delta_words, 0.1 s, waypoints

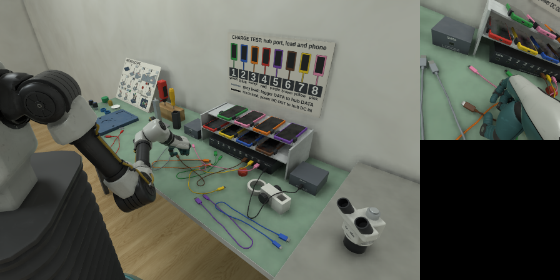R -163 659 948, -10 98 18, 88 0 47, 10, tips 17 29 106, 18 64 108, 7 44 74, -10 40 66, -22 39 59. Base. Camera 1442, -2 52 85, 100 4 0

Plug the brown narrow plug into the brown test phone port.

R left 10 down 17 away 19 tipaway 0t500500500i499500500m500500499r500500500l501500500 B500500500
